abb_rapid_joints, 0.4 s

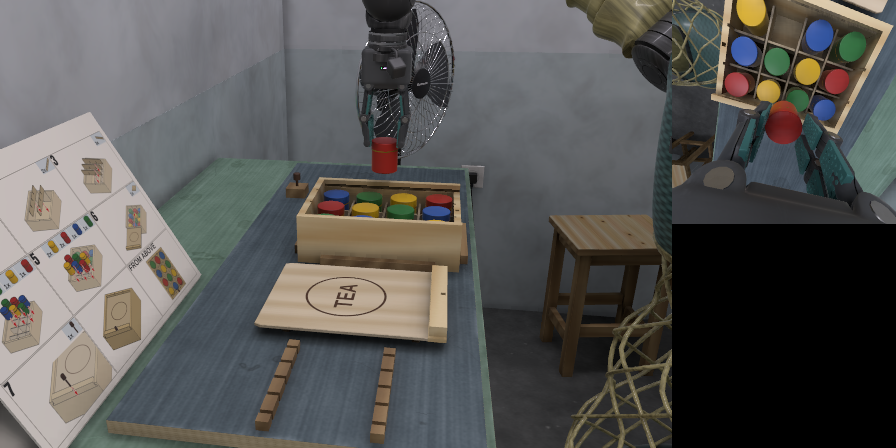R joints 138 49 44 123 -68 -71 -14, 602 -234 191, 0 -1 -100, 95 -31 0, 43. Torso joints 596. Base. Camera 857 827 469, -14 -91 -38, -99 16 -1
MoveAbsJ [138.0,49.1,44.1,123.3,-68.1,-70.6,-13.7], vmax, fine, tool0;
g_MoveTo 43.4;
Set_torso [595.8];
Set_base [0.0,0.0,0.0];

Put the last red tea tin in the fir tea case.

MoveAbsJ [134.4,38.9,48.9,121.9,-65.1,-66.2,-6.5], vmax, fine, tool0;
g_MoveTo 34.0;
Set_base [0.0,0.1,0.0];
